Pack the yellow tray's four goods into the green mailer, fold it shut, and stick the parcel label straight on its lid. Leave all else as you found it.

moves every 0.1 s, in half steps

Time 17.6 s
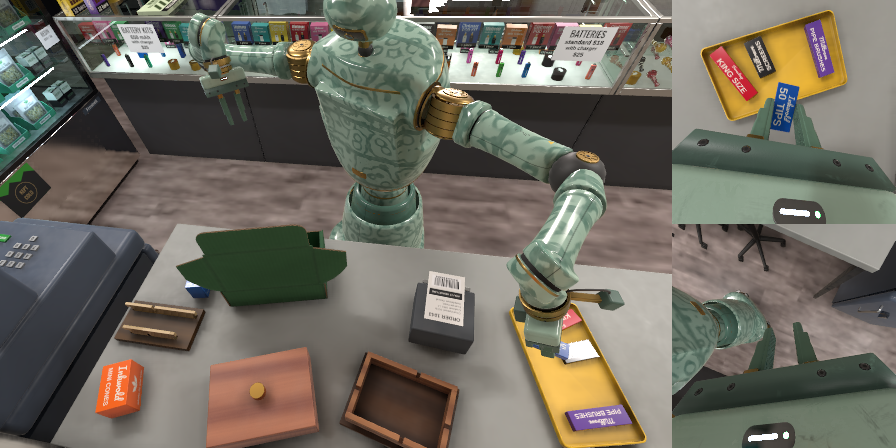C551 R424640455515594469409500458026e392627528 L588664306535592482454500411028e610625373

L451480537502538502500
L449482539502536502500
L445484540502536502500
L443488542502536500500
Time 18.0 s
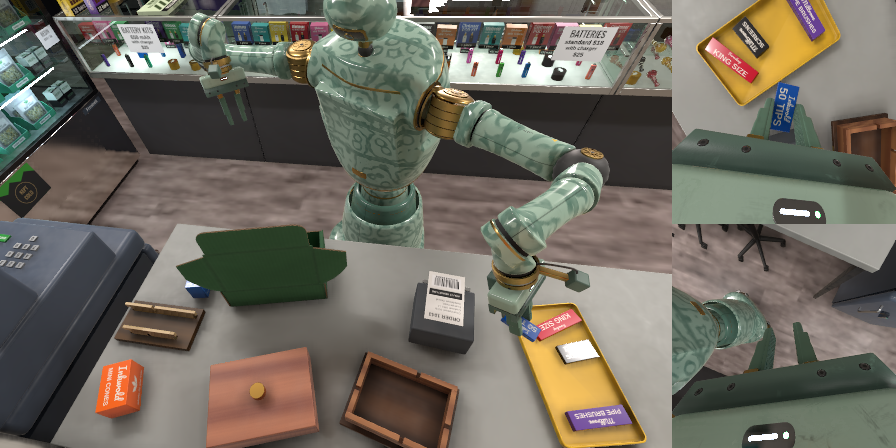C551 R424640455515594469409500458026e392627528 L576660314528592473431500427028e613625375

L441492544502538500500
L439496546502538502500
L437498548502536502500
L435498548502536500500
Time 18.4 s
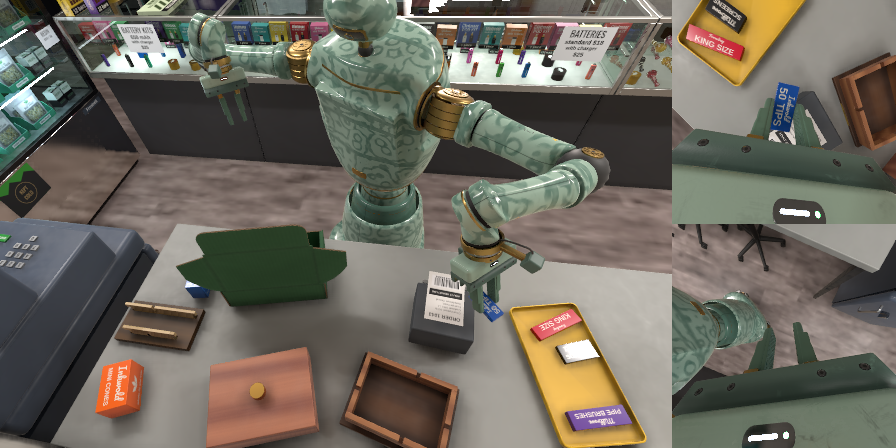C551 R424640455515594469409500458026e392627528 L562659324519592467413500450028e613625376

L435500548502536500500
L434500550502536502500
L432500551502538502500e487488489
Re502494504 L432502551502538500500e481484487
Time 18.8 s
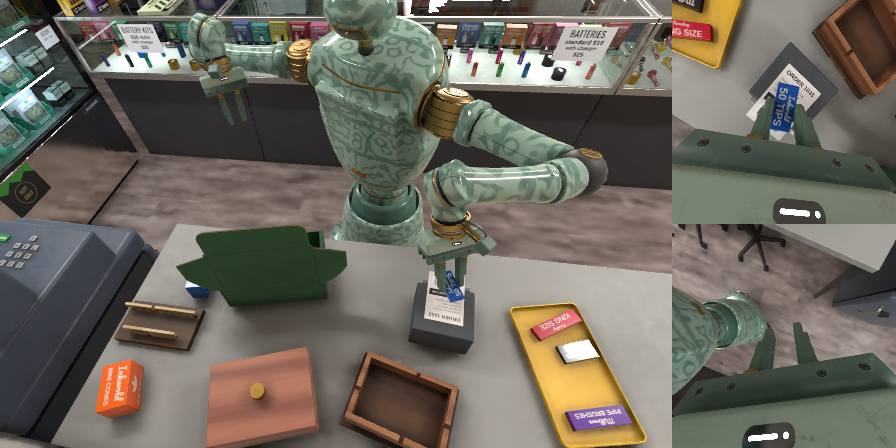C551 R424640455515594469409500458026e393627528 L547659334509592463403500476028e611624374

L432500551502536502500e477486482
L432500551502536502500e473488482
L432500549502536502500
L432500551502532502500
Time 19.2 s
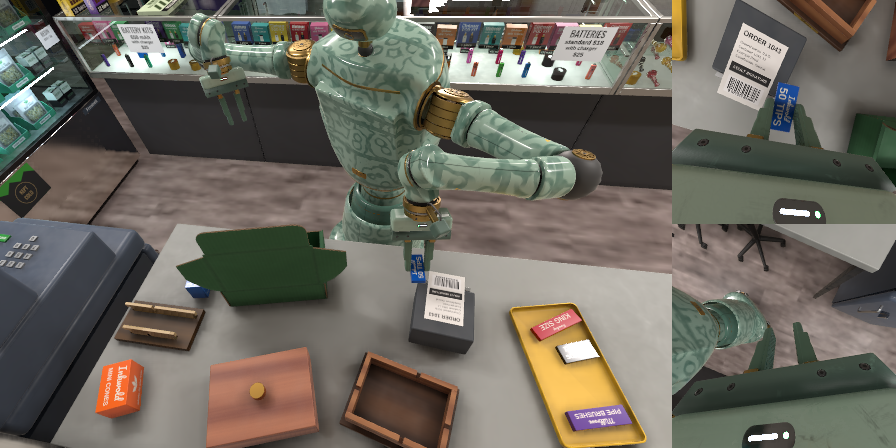C551 R424640455515594469409500458026e392627528 L534659344500592462400500500028e605621370

L428500555502528500500
L422500557502522500500
L418500555500516500500
L414500552500510500500
